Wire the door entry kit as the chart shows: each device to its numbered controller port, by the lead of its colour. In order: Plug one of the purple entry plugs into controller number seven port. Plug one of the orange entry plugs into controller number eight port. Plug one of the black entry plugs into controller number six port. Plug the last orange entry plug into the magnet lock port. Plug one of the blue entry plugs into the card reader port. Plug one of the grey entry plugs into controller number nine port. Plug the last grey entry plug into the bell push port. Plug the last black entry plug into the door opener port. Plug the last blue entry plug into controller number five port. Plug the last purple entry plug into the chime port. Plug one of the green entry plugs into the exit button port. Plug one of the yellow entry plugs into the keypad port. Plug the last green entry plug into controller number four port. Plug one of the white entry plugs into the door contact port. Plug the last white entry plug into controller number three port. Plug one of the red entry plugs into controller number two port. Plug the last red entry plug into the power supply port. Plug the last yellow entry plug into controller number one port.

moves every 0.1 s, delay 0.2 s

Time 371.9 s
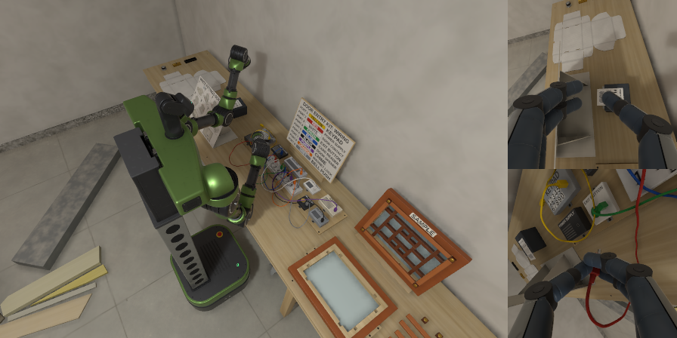C551 R495789536480582554503556417000t500492645i512498642m488513647e480803427 L467733635454571553588528539022t500520646i512480647m488481647e451759556

R503521555490497520500i500491495
R516523550489500519500
R524525540488502517500
R525526530487503515500
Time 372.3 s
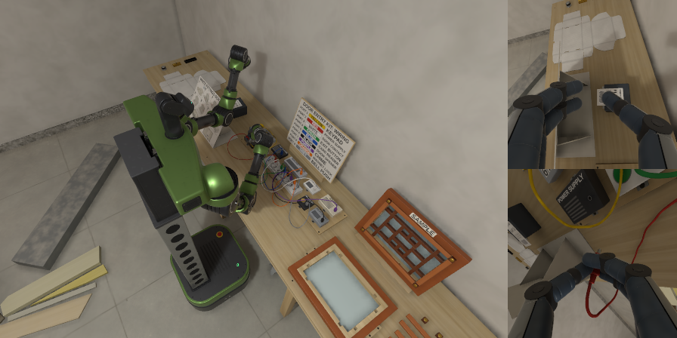C551 R491796555457579544497548412000t500493644i512497642m488513647e486793442 L467733635454571553588528539022t500520646i512480647m488481647e451759556

R521526520487503512500
R517526513488503509500
R511524507489503506500
R506520503491502504500t500523485m500476489
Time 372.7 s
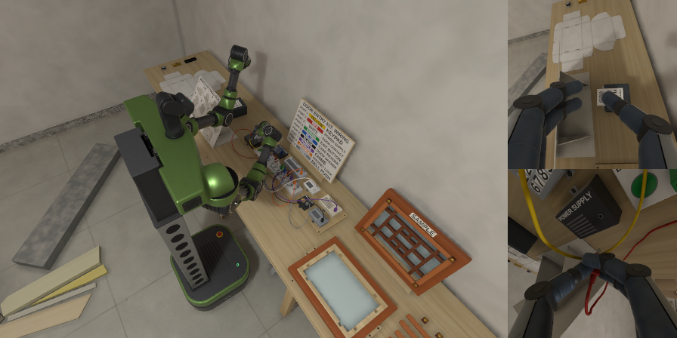C551 R498805565445576534488532406000t500493644i512497642m488513647e493783452 L467733635454571553588528539022t500520646i512480647m488481647e451759556

R503513501
Rt500518490i500495498m500480492
Rt500511495i500499500m500484494
Rt500508497i500501501m500486495
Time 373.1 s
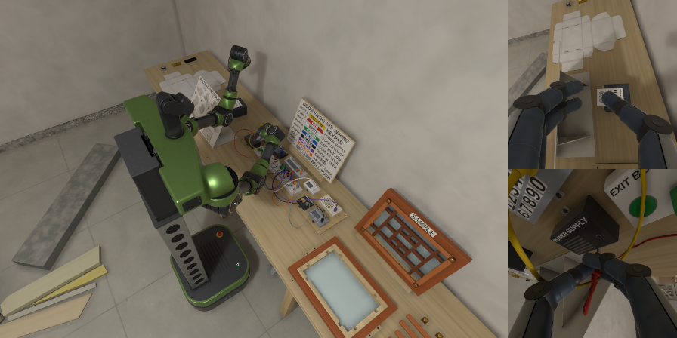C551 R500812567442576527484523404000t500494643i512497642m488515648e495780455 L467733635454571553588528539022t500520646i512480647m488481647e451759556

hold
hold
R500502499498500501500
R500505500497500502500
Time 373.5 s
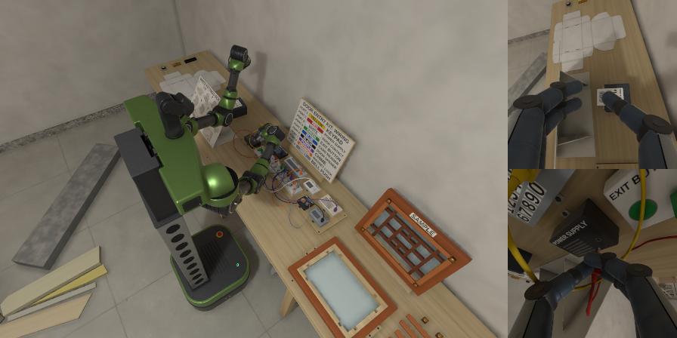C551 R500812567442577527484523404000t500493644i512499643m488515648e495780455 L467733635454571553588528539022t500520646i512480647m488481647e451759556

R500506500
R500506500
R500506499
R499506498
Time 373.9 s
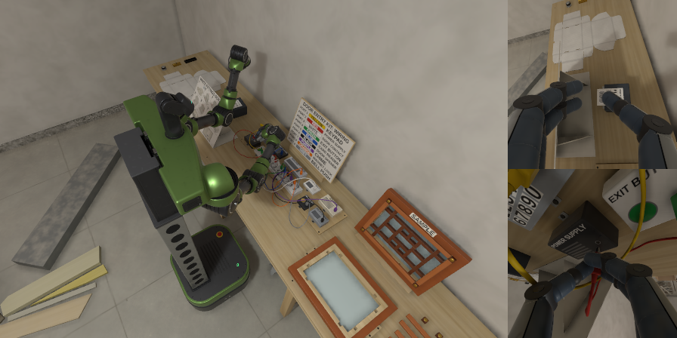C551 R500814567440576525484520403000t500493644i512499643m488515648e495778457 L467733635454571553588528539022t500520646i512480647m488481647e451759556

R499507498
R498507498
R498506498
R498507498t500512494i500497499m500483494
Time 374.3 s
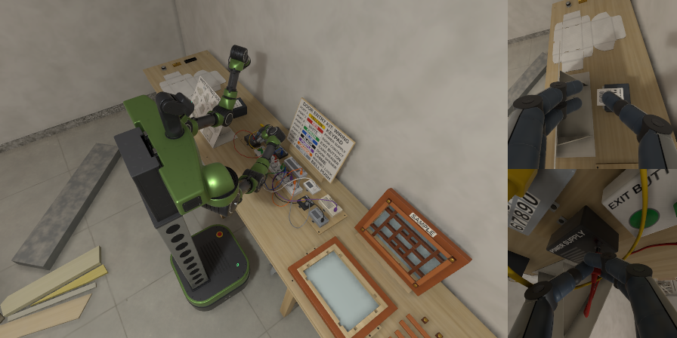C551 R500816567440576525484520403000t500493644i512499643m488515648e495778457 L467733635454571553588528539022t500520646i512480647m488481647e451759556

Rt500515492i500496497m500481492
R499506498t500517491i500494497m500479491
Rt500519489i500492496m500477490
Rt500521488i500491495m500475489
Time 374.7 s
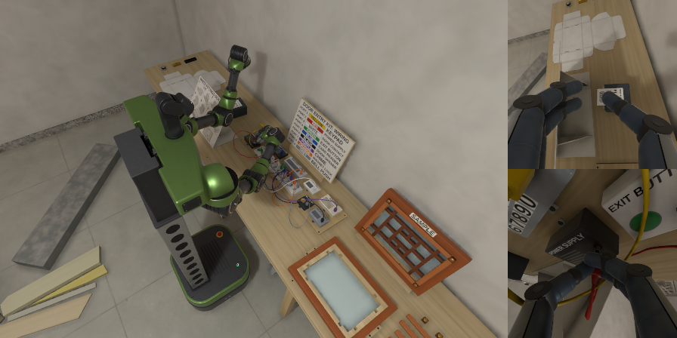C551 R500817567440576526484520403000t500494644i512499642m488515648e495778457 L467733635454571553588528539022t500520646i512480647m488481647e451759556

Rt500522487i500490495m500474488
hold
R498505498
R498507498
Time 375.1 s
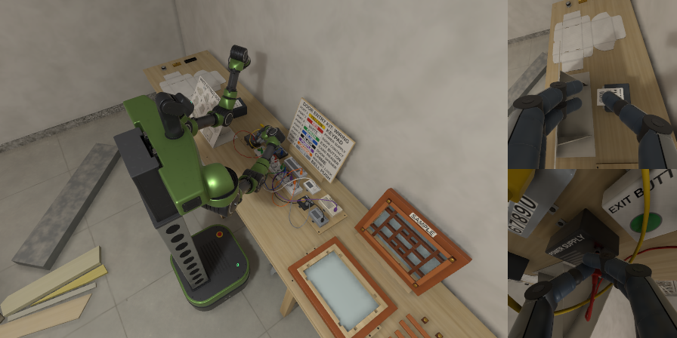C551 R500817568440576526484520403000t500495643i512497642m488515648e495778457 L467733635454571553588528539022t500520646i512480647m488481647e451759556

R498509498
R498510497
R498511497
hold
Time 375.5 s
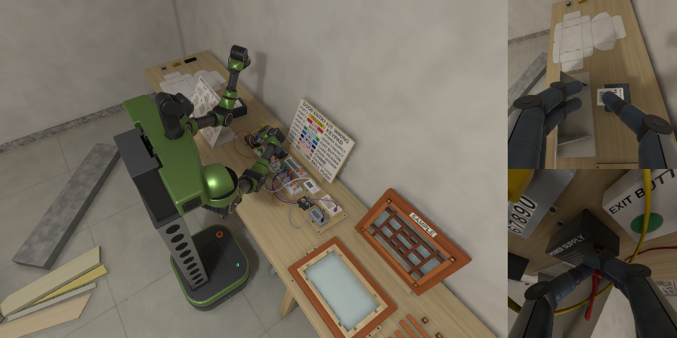C551 R500817568440576526484520403000t500495643i512497642m488515648e495778457 L467733635454571553588528539022t500520646i512480647m488481647e451759556

R498510498
hold
R497508497
hold
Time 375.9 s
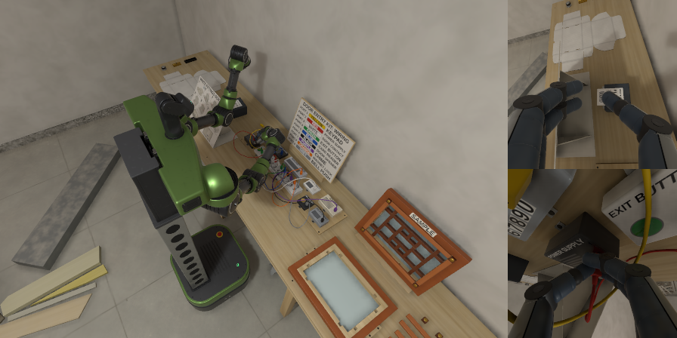C551 R500818568440576526484520403000t500495643i512497642m488515648e495778457 L467733635454571553588528539022t500520646i512480647m488481647e451759556

R498507497
R499503497
R499500498
R500497498
R500496498
hold
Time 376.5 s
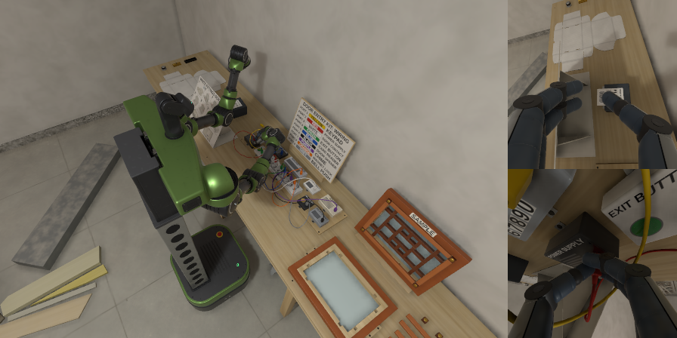C551 R500818568440576525484520403000t500495643i512497642m488515648e495778457 L467733635454571553588528539022t500520646i512480647m488481647e451759556

R500497498500500500500t500517491i500494497m500478490
Rt500512495i500498500m500482493
Rt500515493i500496499m500480492
Rt500517490i500494496m500478490
Rt500519489i500492495m500477489 L500500498
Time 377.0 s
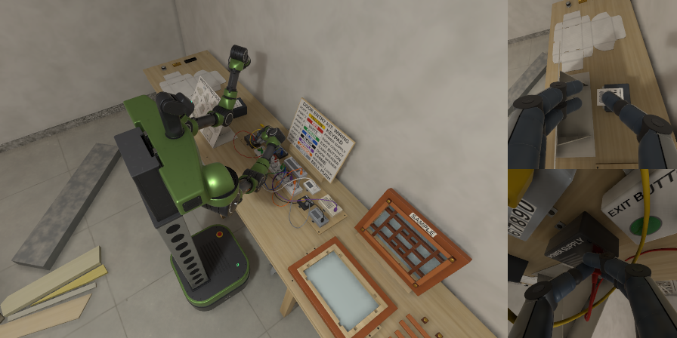C551 R500818567440576525484519403000t500494644i512498643m488515648e495778457 L467733635454571553588528539022t500520646i512480647m488481647e451759556

Rt500512493i500498498m500482492 L504506497
Rt500498499i500511503m500493496 L509515495
Rt500487502i500518504m500502498 L515525492
R500499498t500485502i500519504m500504498 L519534490
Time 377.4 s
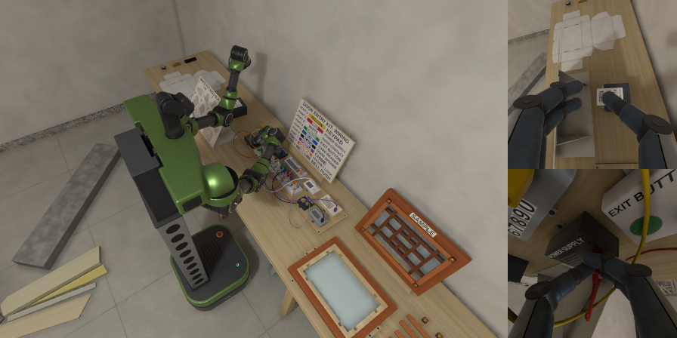C551 R500818568440576525484519403000t500494643i512500642m488515648e495778457 L468735635454571553588528539022t500520646i512480647m488481647e452761555

Rt500487502i500516503m500504499 L524542489
R500500498t500495501i500508502 L528549488
R503493496502500499500m500501500 L530553488
R508484492504501498500t500501500 L531555487
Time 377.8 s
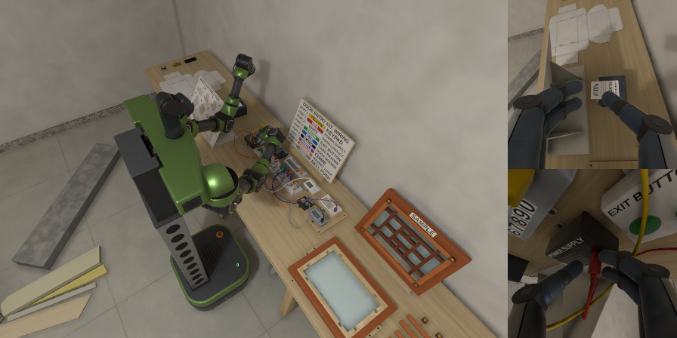C551 R501818567440576525484519403023t500479645i512518646m488519646e495778457 L476748632454571553588528539022t500520646i512480647m488481647e453769549

R514475486505501498500 L531555486
R519468481506501497500 L532555486
R525464473506501497500 L532554486
R529463466506500497500 L532555487
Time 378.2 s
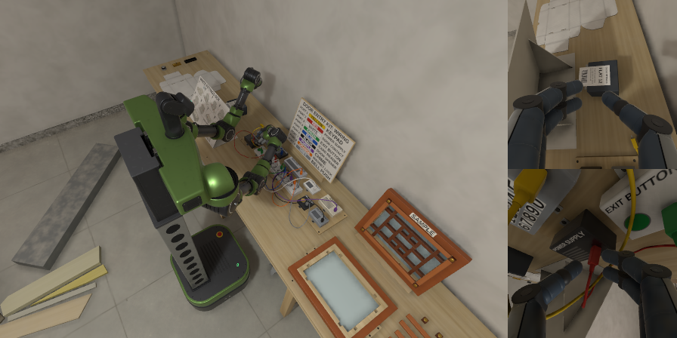C551 R505811564443576530483525405022t500480646i512519647m488519646e496782453 L487767628454571553588528539022t500520646i512480647m488481647e454777540

R532466459505500497500 L532555487
R533470454504500498500 L531555487
R534474451503500498500 L531554487
R534479450501499498500 L530554487501500500500
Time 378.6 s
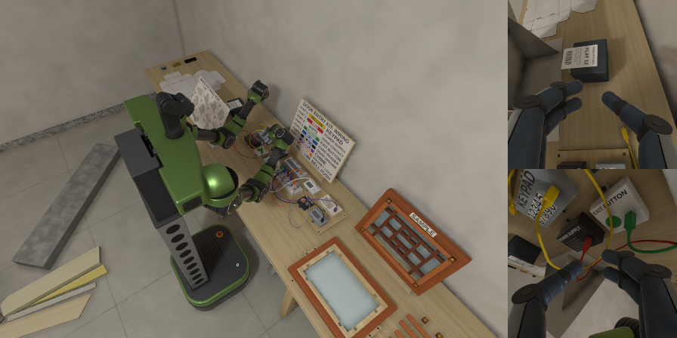C551 R515800552446576535484531406022t500480646i512519647m488519646e499787445 L498786624454571553588528539022t500520646i512480647m488481647e454782533

R532483452 L527551488
R530487455 L523548489
R527490460499499499500 L518543492500500499500
R523492465 L513538494
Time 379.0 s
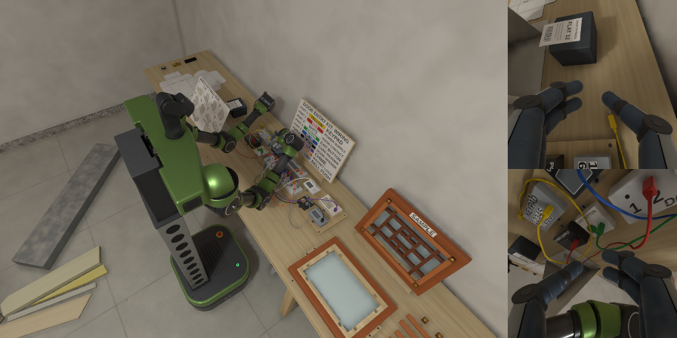C551 R526794536447577536485533407022t500480646i512519647m488519646e503790438 L507804621453570553587528540022t500520646i512480647m488481647e456784528

R519494471499499499500 L508532496
R515496476 L504526497
R510497484 L502517498
hold
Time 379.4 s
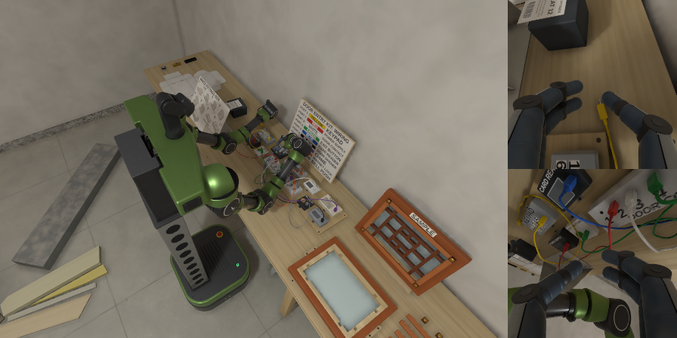C551 R533792526448578535486532406022t500480646i512519647m488519646e506791433 L511816619453571553587528540022t500520646i512480647m488481647e456785527

hold
hold
hold
hold
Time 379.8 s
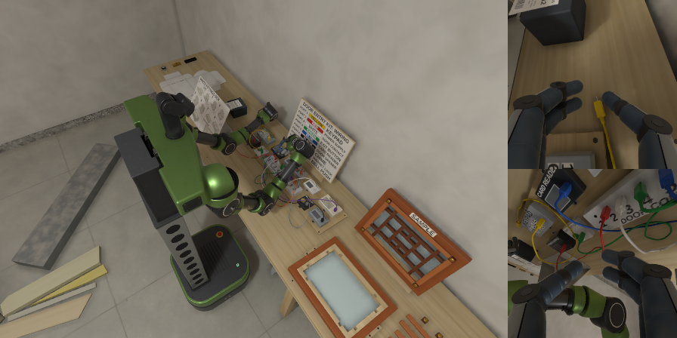C551 R535791524448578534486532406022t500480646i512519647m488519646e507791433 L511818619454571553588527540022t500520646i512480647m488481647e456785527

L502510496500499500500
L504521494500498500500
L505528493
L505529494500498500500
L503525496
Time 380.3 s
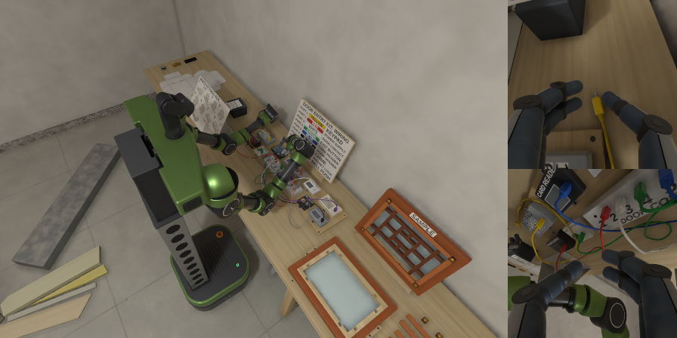C551 R535791524448578534486532406022t500480646i512519647m488519646e507791433 L512824618453571552587528541022t500520646i512480647m488481647e457785526

L502520497
L500512498
hold
Lt500501500
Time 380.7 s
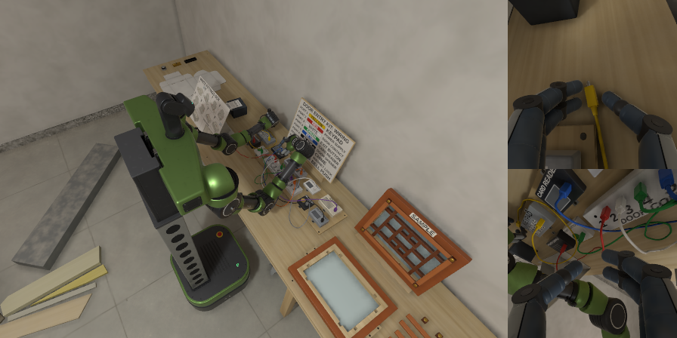C551 R535791524448578534486532406022t500480646i512519647m488519646e507791433 L513831617452571552586527542022t500519645i512480647m488481647e457785526

L498503498500500501500
hold
hold
Lt500502501
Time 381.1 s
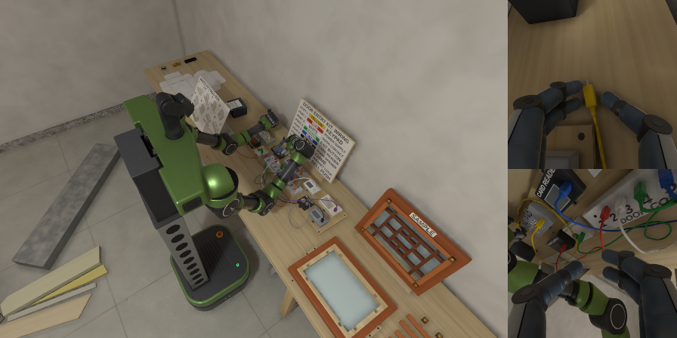C551 R535791524448578534486532406022t500480646i512519647m488519646e507791433 L513831617452570553586527542021t500519645i512480647m488481647e457785526

Lt500497501i500506500m500505500
Lt500496501
Lt500495500i500506499m500505500
Lt500495500i500507499m500506500
Lt500495500m500505500
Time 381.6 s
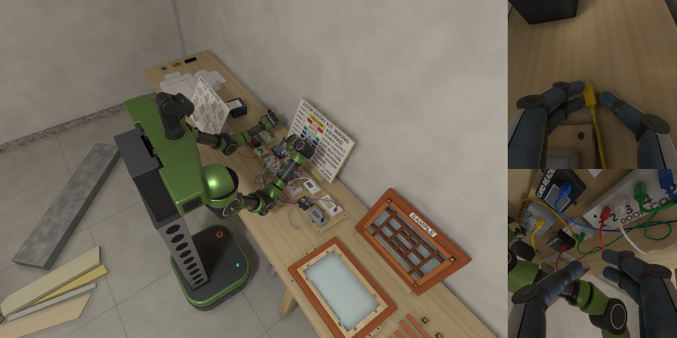C551 R535791524448578534486532406022t500480646i512519647m488519646e507791433 L514831617452570553586527542014t500516646i512485647m488484647e457785526

Lt500496500i500505500m500506500
Lt500501500i500505500m500501499
Li500505500
Lt500494498i500503499m500506498
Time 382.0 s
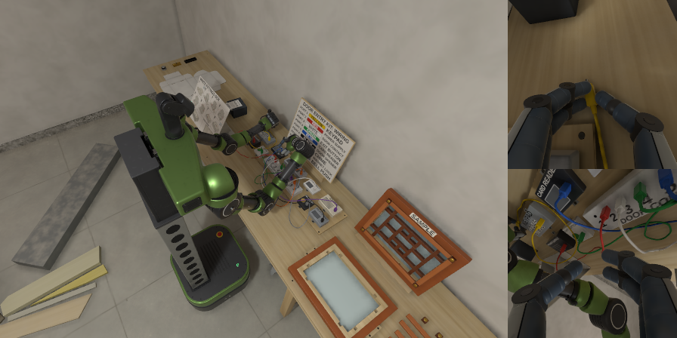C551 R535791524448578535486532406022t500480646i512519647m488519646e507791433 L513831617452570552586528542005t500512646i512491647m488487647e458785526

Lt500484493i500509495m500514495
Lt500476487i500515491m500521491
Lt500475486i500516491m500524489
R501499494 Lt500478487m500525488
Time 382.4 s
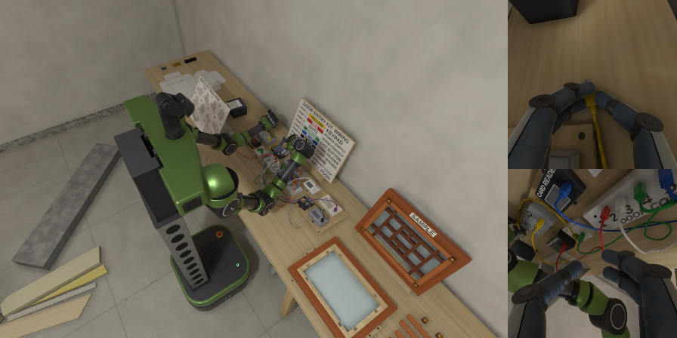C551 R535791524448578534486532406022t500480646i512519647m488519646e507791433 L513831617452570552586528542000t500509644i512497644m488487647e458785526

R503500486 Lt500479489i500510495m500526488
R506501475 L499496498i500509495
R508502465 L501486495
R511502455 L502472491498500499500
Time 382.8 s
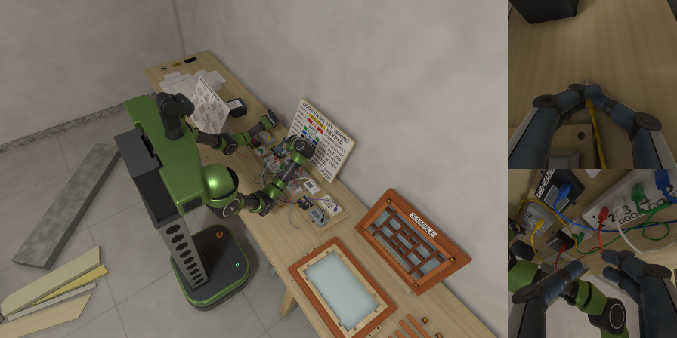C551 R536791522448578535486532406022t500480646i512519647m488519646e507792431 L513831617452570552586528542000t500507643i512502642m488487647e458785526

R513501446 L504459486496501498500t500485492i500505497m500523490
R514502440 L504450479491503496500t500491496i500501499m500518492
R515502438 L503445472486505494500t500494498i500499501m500516494
R516503438 L501445466482506493500t500491496i500502499m500518492
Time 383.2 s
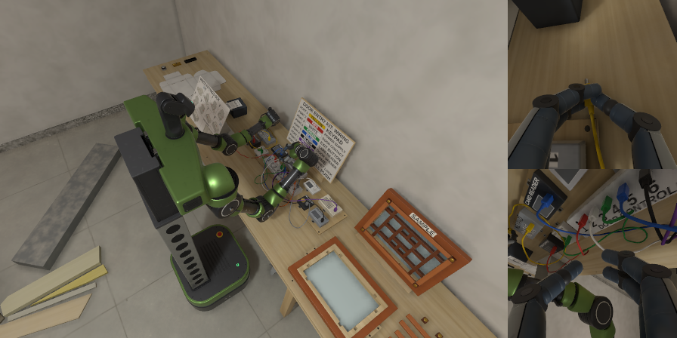C551 R539792507448578535486532406022t500480646i512519647m488519646e506796422 L514822614453573550587528541000t500507643i512501642m488486648e457785525

R516503438 L499450461480507492500t500488494i500504498m500520491
R516503438 L497456459479508492500t500485492i500507496m500522490
R515503438 L495463458478508492500t500483491i500508496m500524489
R514503441 L494469457478508492500t500481489i500509495m500526487
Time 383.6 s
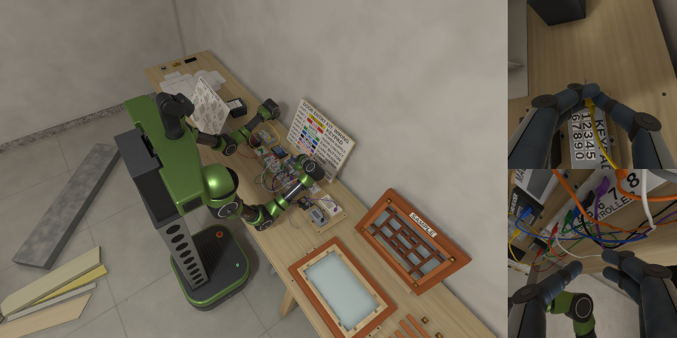C551 R545793486448578535486532407022t500480646i512519647m488519646e506799413 L515805603463585538592527529000t500508644i512500643m488486647e457785526

R513503446 L492474457477507492500t500480488i500510494m500527486
R512502452 L492478457477507492500t500480489
R510501458 L491482457477507492500i500509495m500528486
R508501464 L491485457478507491500
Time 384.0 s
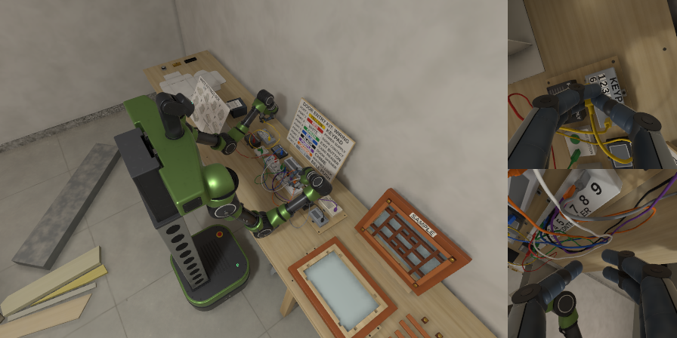C551 R550795467448578535485532407022t500480646i512519647m488519646e506800405 L514796588475595519596523514000t500507643i512502642m488486647e456785528

R507501470 L492487457478507491500
R505501478 L493489457478507490500
L494490458477507490500
L494492457477507490500
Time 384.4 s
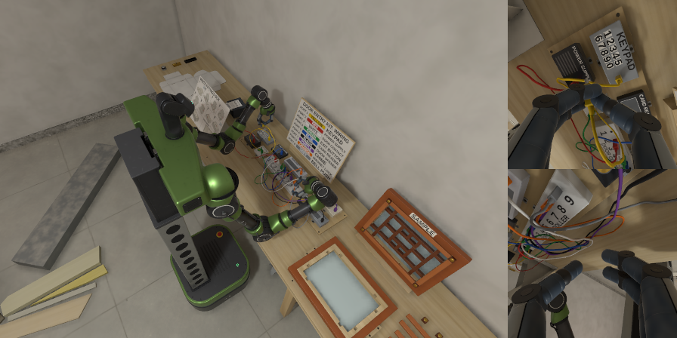C551 R553795455448578535486532406022t500480646i512519647m488519646e507801401 L512791573485599496599515501000t500507643i512502642m488486647e452787528

L494492456477507490500t500481490m500528485
L493493454477508491500
L494494452477508491500
L496494450478509492500
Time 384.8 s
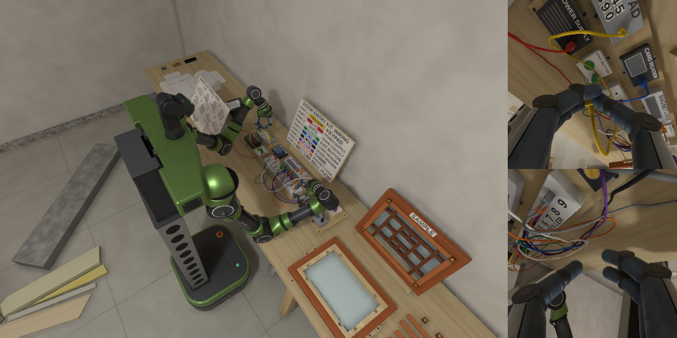C551 R554795453448578535486532406022t500480646i512519647m488519646e507800401 L510788558495596473599502490000t500507643i512502642m488486647e448790527

L500494448478510491500
L513494453478510492500
L531495466478509492500
L542505482480507494500
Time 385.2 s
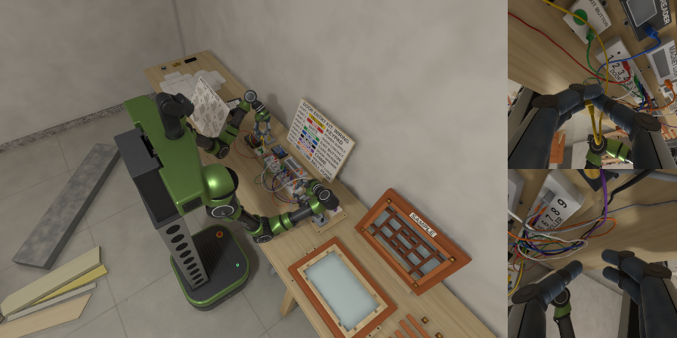C551 R554795453448578534486532406022t500480646i512519647m488519646e507800401 L510786541500587451597488480000t500507643i512502642m488486647e445793523

L543519497483505495500
L534531505488503497500t500482491m500529485
L522538507
L511537506497499499500
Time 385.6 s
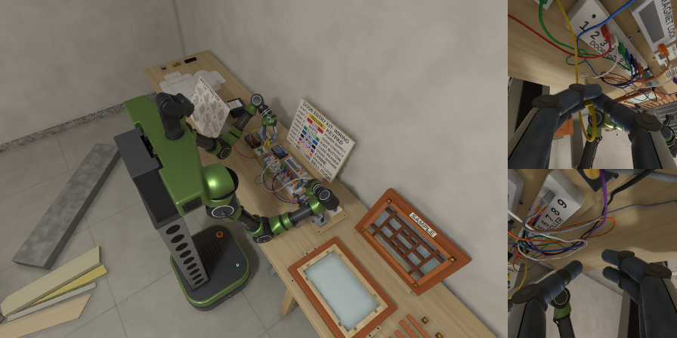C551 R554795453448578534486532406022t500480646i512519647m488519646e507800401 L523789535500574433594477476000t500507643i512502642m488486647e450790525

L504533503
L501524501t500484492i500507496m500527486
L500514500t500490496i500502499m500523489
Lt500496499i500498501m500518491
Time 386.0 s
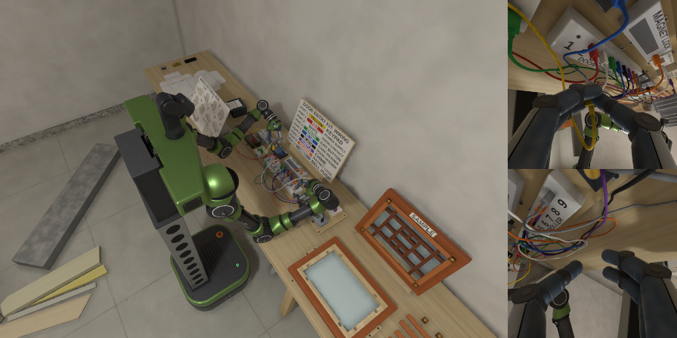C551 R554795453448578534486532406022t500480646i512519647m488519646e507801401 L527800537501571429594475477000t500507644i512502642m488487647e449791524

Lt500495499
L499500500t500494498m500517492
Lt500492497m500516493
hold
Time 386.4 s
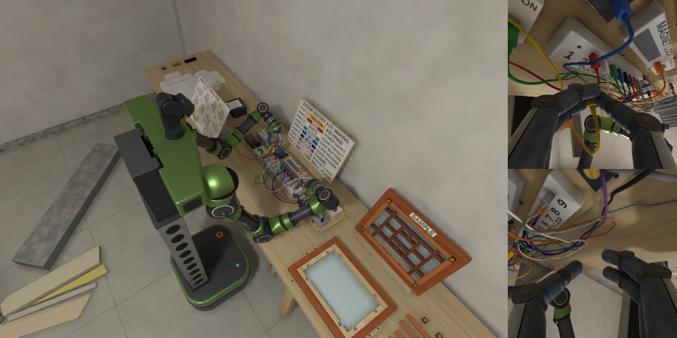C551 R554795453448578534486532406022t500480646i512519647m488519646e507800401 L528803537501571429594475477000t500510646i512501643m488488646e449791524

hold
R499499500 L499499500
L499499501
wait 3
L497506499500500499500
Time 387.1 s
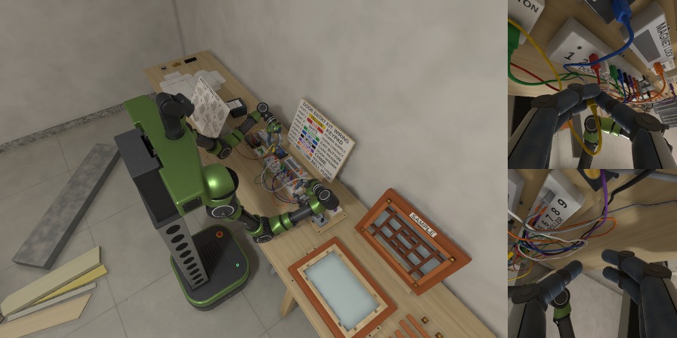C551 R554795453448578534486532406022t500480646i512519647m488519646e507800401 L528803537502571430594475477000t500510646i512500643m488488646e449791524

L496513499501500497500
L496520499501500494500
L496522500502500493500
L497521500501500493500
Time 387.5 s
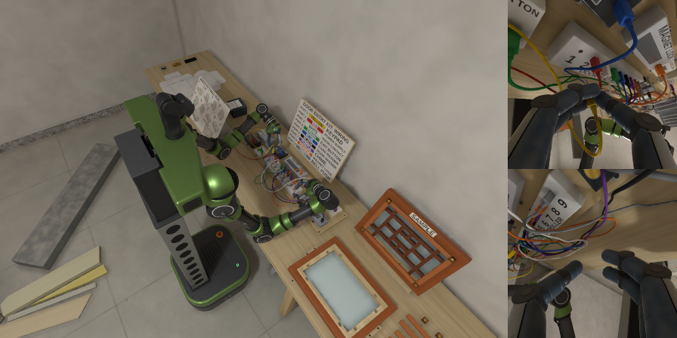C551 R554795453448578534486532406022t500480646i512519647m488519646e507800401 L527807537504571430593473477000t500510646i512500643m488488646e447793523

L498519499501500495500
L499512499
Lt500488494m500512496
hold
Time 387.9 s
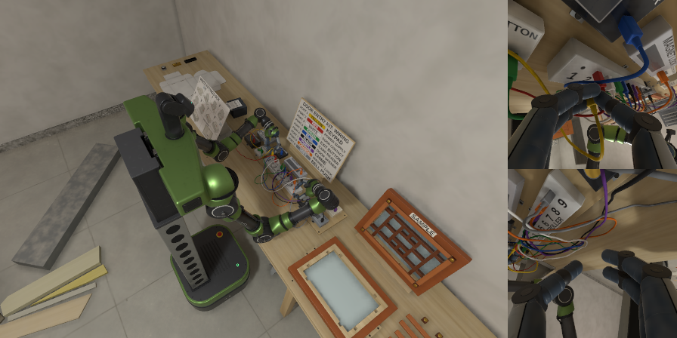C551 R554795453448578534486532406022t500480646i512519647m488519646e507800401 L527813537508572431592467477000t500510646i512500643m488488646e444795521

hold
hold
hold
L500502500499500503500
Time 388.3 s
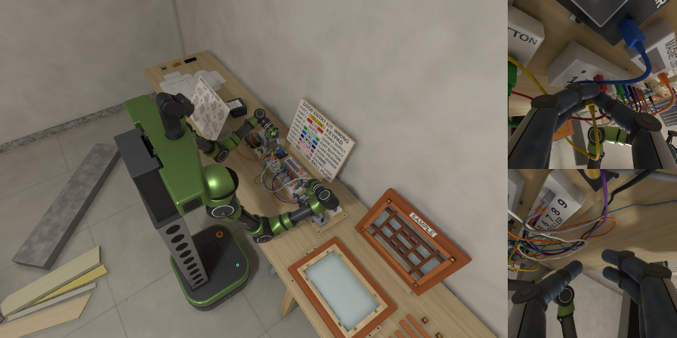C551 R554795453448578534486532406022t500480646i512519647m488519646e507800401 L527814537508572431591467477000t500508644i512500643m488486648e444795521

L501505500499500507500
L501506500
L501506500499500504500
L500506500
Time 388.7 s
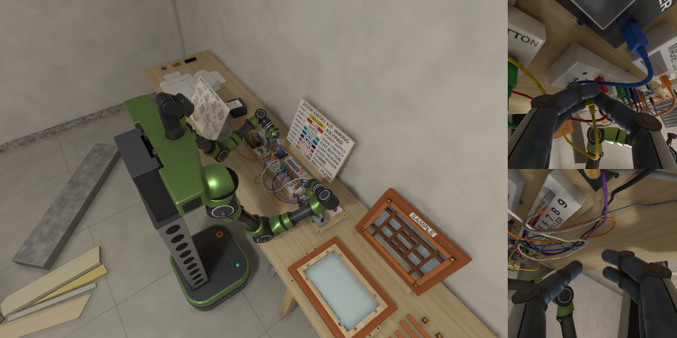C551 R554795453448578534486532406022t500480646i512519647m488519646e507800401 L527815537504571430593472477000t500508644i512500643m488486648e446794522

L499506499
L498507499
L498507499
L499508499t500488494i500502499m500515494
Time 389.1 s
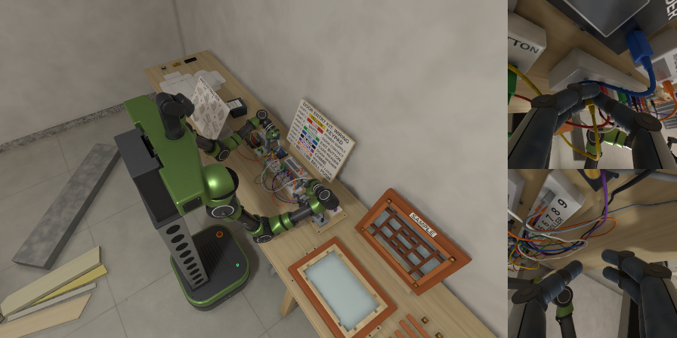C551 R554795453448578534486532406022t500480646i512519647m488519646e507800401 L527817537503571430593473477000t500508644i512500643m488486648e446794522

R499500500 L499509498t500486493i500504498m500517493
L499510498t500484491i500506497m500519492
L499510498t500482490i500507496m500521491
L499510498t500480489i500509496m500523490
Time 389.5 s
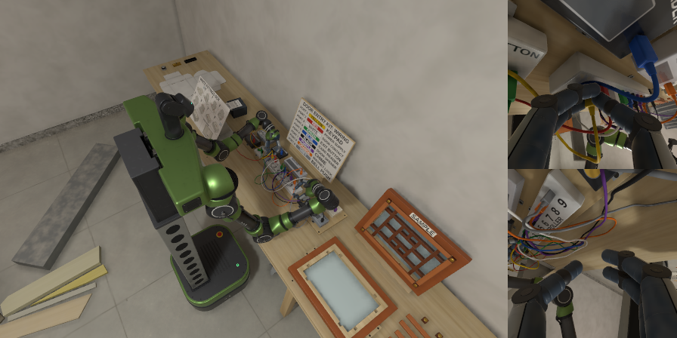C551 R553795453448578534486532406022t500480646i512519647m488519646e507800401 L527819537504571430593473477000t500507643i512501642m488487647e446794522

L499510498t500478488i500510495m500525489
L499510498
L498510498
hold
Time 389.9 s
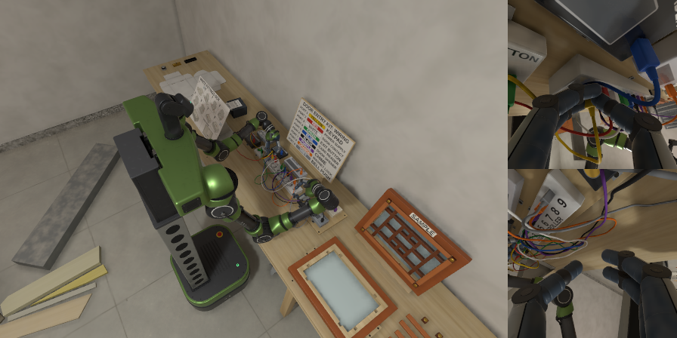C551 R553795453448578534486532406022t500480646i512519647m488519646e507800401 L527819537504571429593472477000t500507643i512502642m488487647e446794522

L498510498
hold
hold
L499506498
L499503499
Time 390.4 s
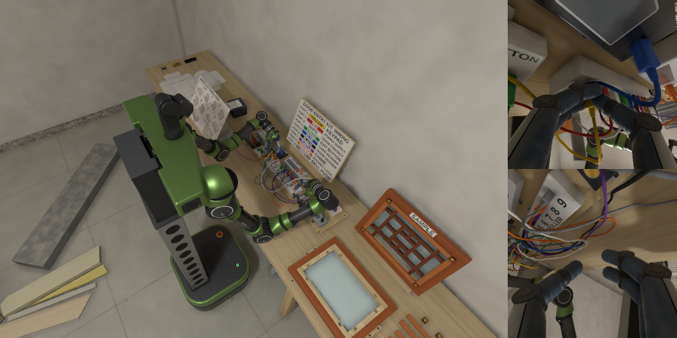C551 R553795453448578535486532406022t500480646i512519647m488519646e507800401 L527820537504571429593472477000t500507643i512502642m488487647e446794522

L499500500
L499498500
L499498500
hold
hold
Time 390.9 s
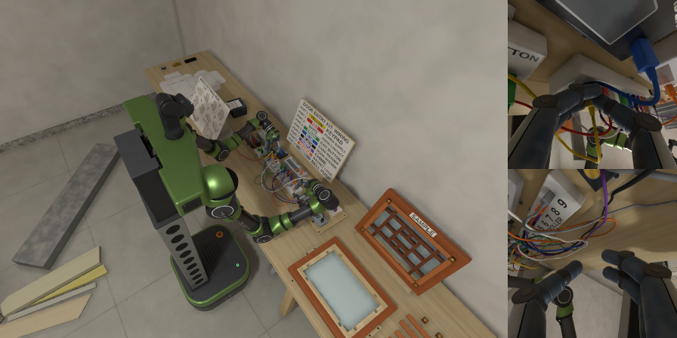C551 R554795453448578534486532406022t500480646i512519647m488519646e507801401 L527819537503571429594473477000t500507643i512502642m488486648e446794522

L499502499
L498505499
L498507499
L498509499
